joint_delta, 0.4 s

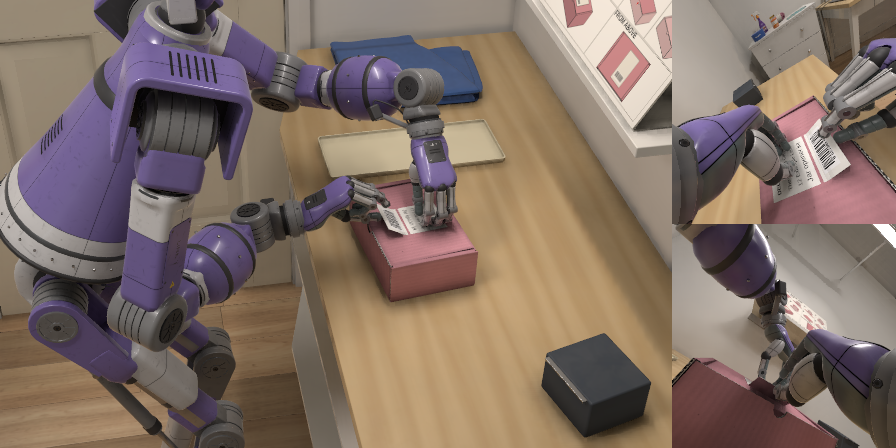R joints 9 11 -49 110 72 51 -82, 396 1 857, 88 -1 -47, 47 -1 88, 4, tips 15 33 124, 16 62 125, 6 43 74, -10 40 66. L joints 64 20 -41 93 65 -79 -35, 476 -3 840, -6 -3 -100, -17 98 -2, 17, tips 17 -32 122, 21 -64 124, 4 -63 123, -12 -68 121. Torso joints 425. Base. Camera 56 -1505 2023, 14 78 -61, 99 -17 0

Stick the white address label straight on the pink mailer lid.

R501499502500504497497502t500498501i500499500m500500500r500500500 L498496496477497507486510t498506502i500497500m500496502r500499500
